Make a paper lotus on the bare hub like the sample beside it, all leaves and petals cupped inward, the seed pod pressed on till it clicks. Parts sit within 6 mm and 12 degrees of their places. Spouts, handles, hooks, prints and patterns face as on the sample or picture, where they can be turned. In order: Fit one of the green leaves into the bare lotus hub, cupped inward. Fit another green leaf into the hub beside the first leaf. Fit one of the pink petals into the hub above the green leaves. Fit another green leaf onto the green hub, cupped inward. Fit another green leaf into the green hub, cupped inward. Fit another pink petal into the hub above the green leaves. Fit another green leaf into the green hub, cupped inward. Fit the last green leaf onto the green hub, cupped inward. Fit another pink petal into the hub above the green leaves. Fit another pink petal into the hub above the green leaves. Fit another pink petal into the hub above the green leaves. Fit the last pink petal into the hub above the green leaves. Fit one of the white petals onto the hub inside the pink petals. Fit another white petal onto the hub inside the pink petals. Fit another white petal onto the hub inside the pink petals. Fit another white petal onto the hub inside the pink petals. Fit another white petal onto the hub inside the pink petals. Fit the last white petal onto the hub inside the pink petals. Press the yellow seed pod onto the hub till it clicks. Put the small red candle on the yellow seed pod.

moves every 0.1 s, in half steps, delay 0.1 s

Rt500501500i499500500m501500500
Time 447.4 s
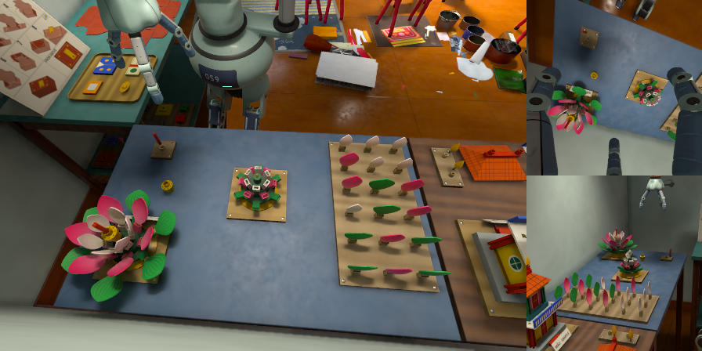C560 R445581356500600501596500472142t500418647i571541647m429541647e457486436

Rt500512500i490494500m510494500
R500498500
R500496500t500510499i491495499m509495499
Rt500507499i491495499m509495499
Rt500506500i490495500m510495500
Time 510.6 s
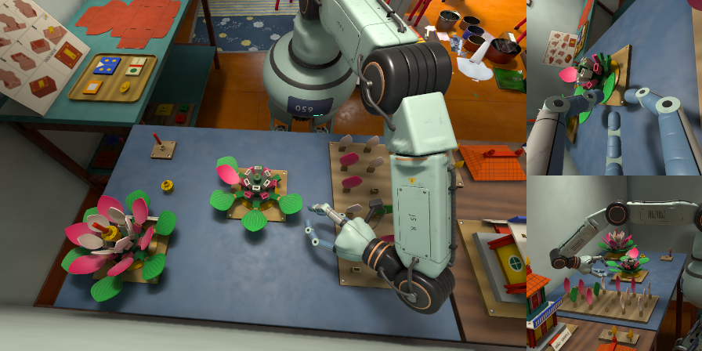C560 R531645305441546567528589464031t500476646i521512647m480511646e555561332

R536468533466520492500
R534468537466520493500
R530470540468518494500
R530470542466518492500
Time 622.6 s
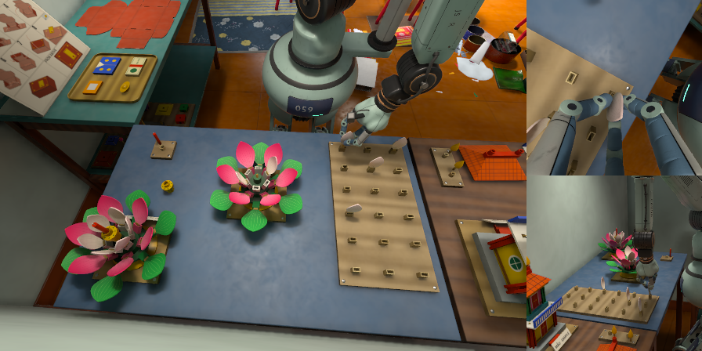C560 R560646366466594504509499600001t500489647i505504646m494504646e567503372

R487454494499516497500
R478460490500528496500
R474470489500534496500
R476474489500538496500
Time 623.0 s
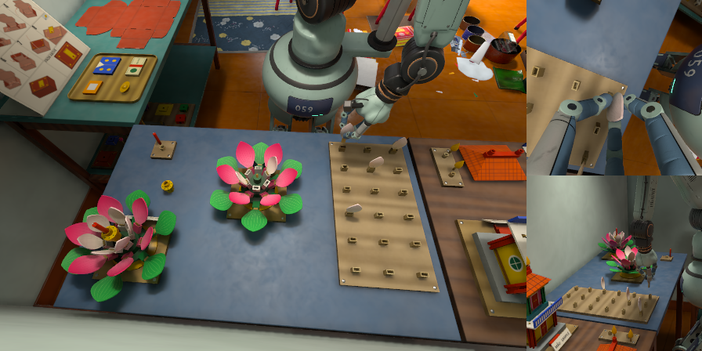C560 R556638364470595510529499596001t500489647i505504646m494504646e557496378

R478478490500538496500
R475480491501536494500
R474480490501538494500
R474480490500538496500
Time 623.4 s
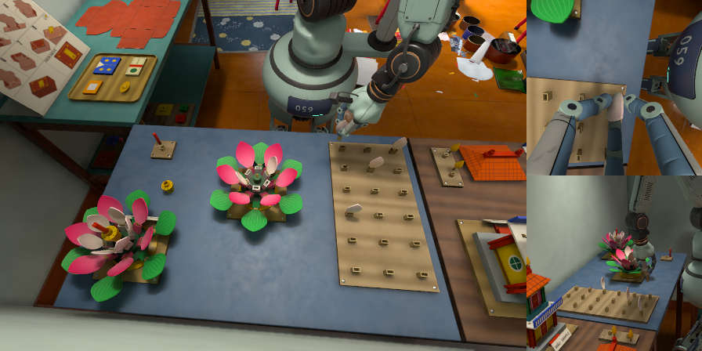C560 R551634363478596516552498585001t500489647i505504646m494504646e549493381

R475482493500538496500
R473482492501538494500
R473484492501538494500
R471484491500538496500
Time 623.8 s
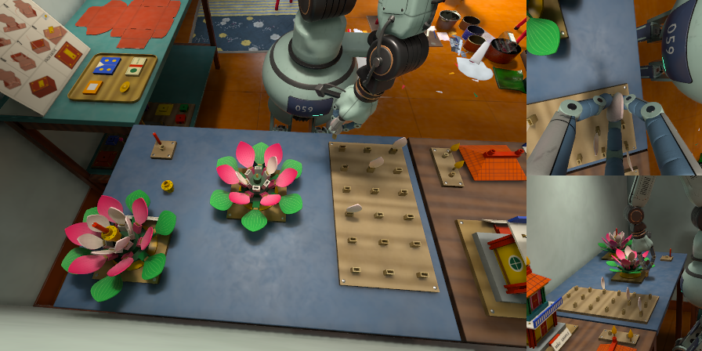C560 R546630361488597522574495567001t500489647i505504646m494504646e543491384

R473484492500536496500
R471484491500536496500
R471486491501538494500
R471488491501538494500
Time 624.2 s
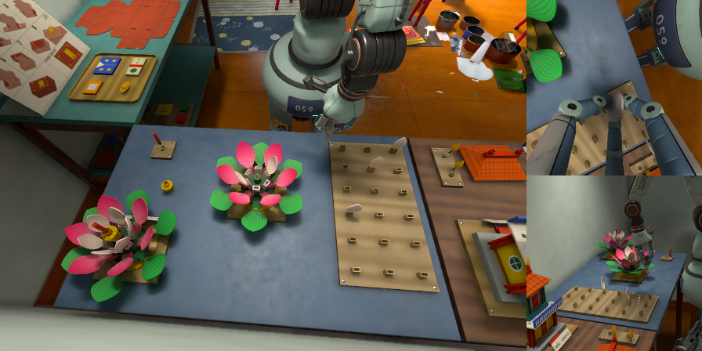C560 R540627360498597524590491544001t500489647i505504646m494504646e538490387

R471488491500538496500
R470486493500538496500
R470486493499538493500
R471490491499538493500
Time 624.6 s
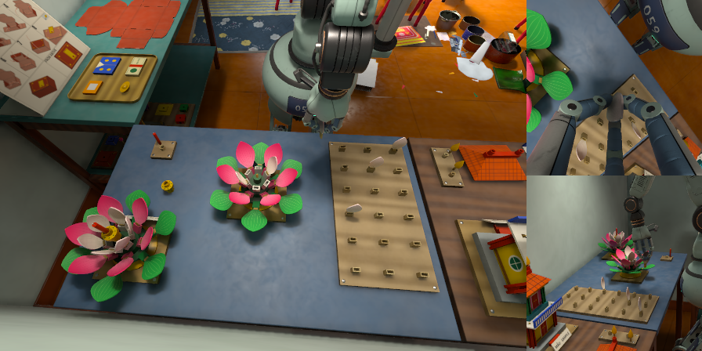C560 R534623357511597522598486513001t500489647i505504646m494504646e534489389

R470490493500538496500
R468490492500536496500
R469490491500538496500
R471492491501538494500
